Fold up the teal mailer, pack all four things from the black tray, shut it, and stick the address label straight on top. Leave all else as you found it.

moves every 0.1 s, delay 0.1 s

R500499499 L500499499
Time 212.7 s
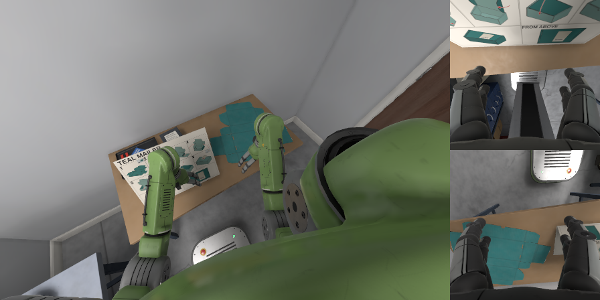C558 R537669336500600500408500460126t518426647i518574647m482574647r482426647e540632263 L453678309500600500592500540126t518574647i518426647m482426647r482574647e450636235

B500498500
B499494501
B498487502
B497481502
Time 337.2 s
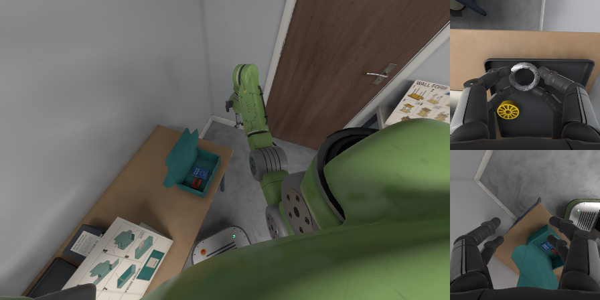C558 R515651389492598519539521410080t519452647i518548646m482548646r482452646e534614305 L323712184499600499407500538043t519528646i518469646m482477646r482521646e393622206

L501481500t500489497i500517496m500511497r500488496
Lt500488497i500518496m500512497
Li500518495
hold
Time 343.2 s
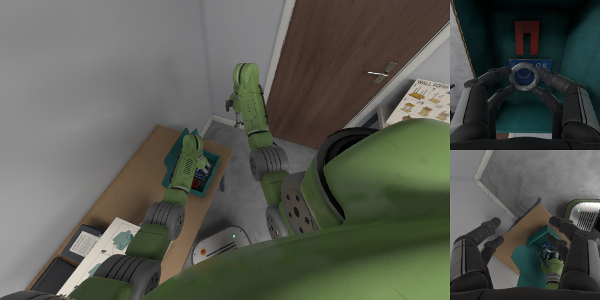C558 R514650389491598519539521410080t519452647i518548646m482548646r482452646e533613304 L467709344500600499407500538043t518528646i518470647m482477646r482521646e456634268

Li501518495m501511497r501489497
L500499499i501518495m501511497r501489497
Li501518495m501511497r501489497
Li501518495m501511497r501489497
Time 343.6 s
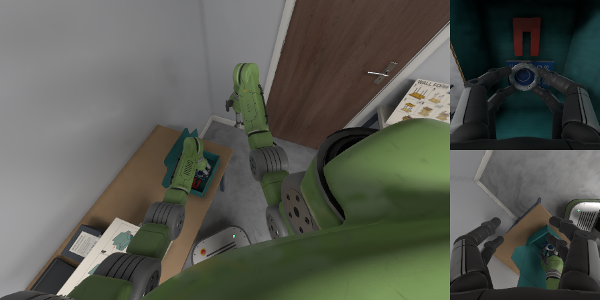C558 R514650388491598519539521410080t519452647i518548646m482548646r482452646e533613304 L467712343500600500407500538043t518528646i518470647m482477646r482521646e456634268

L500503499i501518495m501511497r501489497
L499507499i501518495m501511497r501489497
Li501518495m501511497r501489497
Li501518495m501511497r501489497
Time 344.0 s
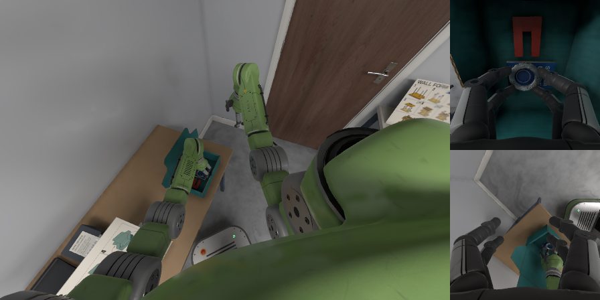C558 R514650389491598519539521410080t519452647i518548646m482548646r482452646e533613304 L467713344500600500407500538043t518528646i518470647m482477646r482521646e456634269

L500500498i501518495m501511497r501489497
Li501518495m501511497r501489497
Lt500491498i501513497m501509498r501492498
L499499498t500497499i500505499m500503499r500497499
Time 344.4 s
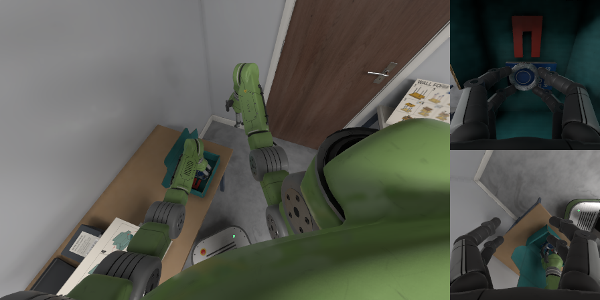C558 R514650388491598519539521410080t519452647i518548646m482548646r482452646e533613304 L467714343500600500407500538043t518528646i518470647m482477646r482521646e456634269

L498500498t500501500i500499500m500499500r500501500
Lt500501500i500499500m500499500r500501500
L498499499501500500500t500502500i500498500m500498500r500502500
L498492499t500502500i500498500m500498500r500502500
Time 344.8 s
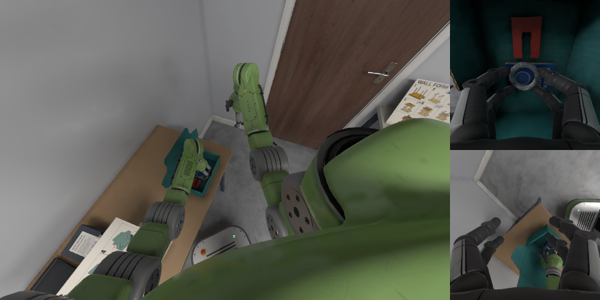C558 R514650388491598519539521410080t519452647i518548646m482548646r482452646e533613304 L467714343500600500407500538047t519530646i518468647m482476646r482523646e456634269

L499483498t500506500i500495500m500492500r500508500
L500469499t500511500i500490500m500486500r500517500
L500458496t500514500i500486500m500482500r500520500
L499453487500498500500t500509500i500491500
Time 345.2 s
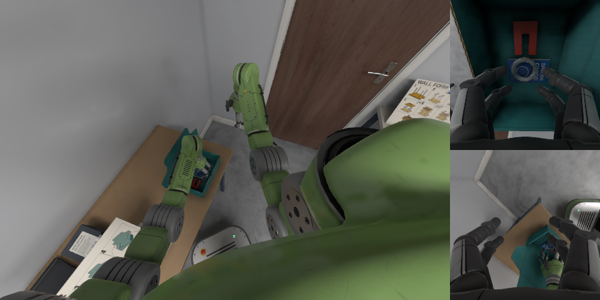C558 R514650388491598519539521410080t519452647i518548646m482548646r482452646e533613304 L467705343500600501407500538063t519539646i518461647m482466646r482534647e456634267

L499455475499496500500i500496500m500492500
L499458462499494500500
L498461452499492500500
L498462448499491500500
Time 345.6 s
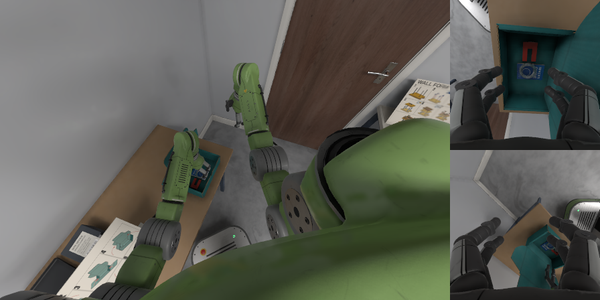C558 R514650388491598519539521410080t519452647i518548646m482548646r482452646e533613304 L466688334500600501405500533075t519546646i518454647m482455646r482545647e455634256

L499462448499491500500
L499463448498491500500
L497464450498491500500
L492467456498492500500
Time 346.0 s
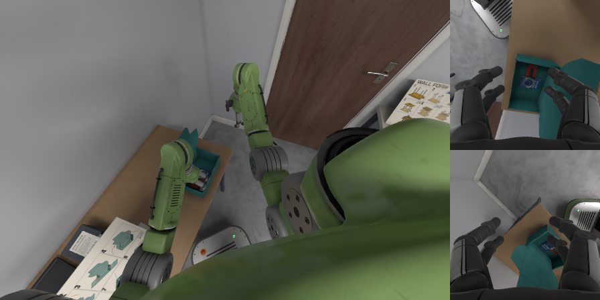C558 R514650389491598519539521410080t519452647i518548646m482548646r482452646e533613304 L465671312500600502402500520075t519546646i518454647m482455646r482545647e452632238

L483473464498492500500
Re500501500 L465483480499491500500e496477479
L449493496499491501500
L440499505499491501500
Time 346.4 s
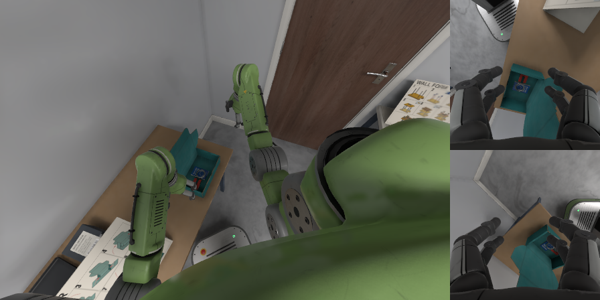C558 R514651389491598519539521410080t519452647i518548646m482548646r482452646e533614305 L457660298501600502400500507075t519546646i518454647m482455646r482545647e450624225

L437501508499491501500
L437500508499491501500
L437500507500491501500
L437500507500492501500
